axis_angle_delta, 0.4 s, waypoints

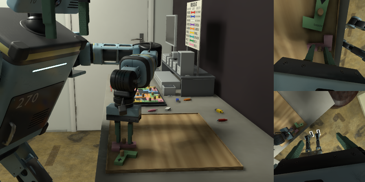R 411 -232 414, 0 0 -100, 0 -100 0, 110. L 393 86 35, 0 0 -100, -99 -15 0, 30. Base. Camera 789 -777 444, -36 90 -24, 93 38 0

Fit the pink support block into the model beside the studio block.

left position: 0.0 0.0 0.1; gripper: 0.0
base: 0.0 0.0 0.0
